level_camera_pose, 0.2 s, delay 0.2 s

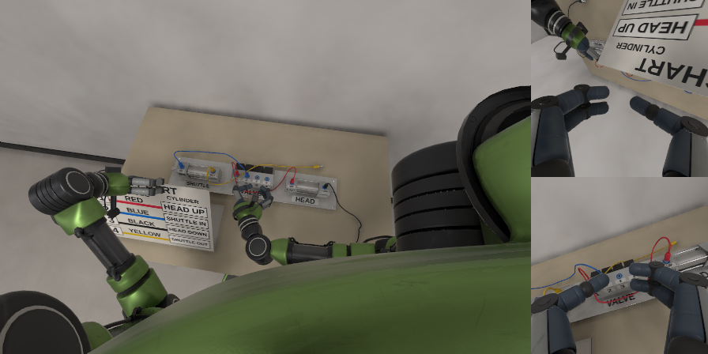R -30 794 308, 22 40 89, 94 17 -30, 24, tips 0 -21 129, 12 20 131, -12 20 131. L -297 642 259, 66 69 30, -74 53 41, 25, tips 0 22 130, 12 -21 130, -12 -21 130. Base. Head -19 67. Camera 1823, 0 92 40, 100 0 0
R492698327522540589594517470024t500500500i500500500m500500500 L426661315566569530426553541025t500500500i500500500m500500500 B500500500 E500500

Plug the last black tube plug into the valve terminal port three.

R502701318532561573579524444024t500499500 L426661315566569530426554541025
